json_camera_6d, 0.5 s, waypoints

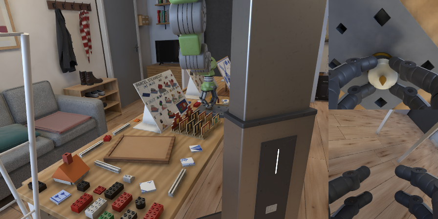R 600 161 1340, 0 9 100, 75 -66 6, 29, tips 18 -23 147, 18 22 147, -18 22 147, -18 -22 147. L 286 -36 1417, 7 94 33, -96 15 -23, 13, tips 18 14 146, 18 -15 146, -18 -17 146, -18 16 146. Base. Camera 1278, -7 -94 -34
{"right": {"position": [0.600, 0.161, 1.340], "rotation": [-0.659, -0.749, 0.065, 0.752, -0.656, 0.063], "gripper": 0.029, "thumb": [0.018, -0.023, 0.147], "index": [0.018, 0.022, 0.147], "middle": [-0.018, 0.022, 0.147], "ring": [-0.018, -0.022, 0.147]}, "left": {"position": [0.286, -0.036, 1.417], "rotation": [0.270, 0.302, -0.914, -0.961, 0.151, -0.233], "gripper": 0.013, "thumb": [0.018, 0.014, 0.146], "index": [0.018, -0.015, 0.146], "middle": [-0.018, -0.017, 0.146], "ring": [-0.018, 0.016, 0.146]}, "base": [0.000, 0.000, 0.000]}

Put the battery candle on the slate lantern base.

{"right": {"position": [0.600, 0.161, 1.340], "rotation": [-0.660, -0.748, 0.065, 0.751, -0.657, 0.062], "gripper": 0.030, "thumb": [0.018, -0.023, 0.147], "index": [0.018, 0.023, 0.147], "middle": [-0.018, 0.023, 0.147], "ring": [-0.018, -0.023, 0.147]}, "left": {"position": [0.289, -0.027, 1.420], "rotation": [0.277, 0.287, -0.917, -0.958, 0.154, -0.242], "gripper": 0.000, "thumb": [0.017, 0.009, 0.144], "index": [0.020, -0.008, 0.143], "middle": [-0.016, -0.006, 0.142], "ring": [-0.016, 0.005, 0.142]}, "base": [0.000, 0.000, 0.000]}
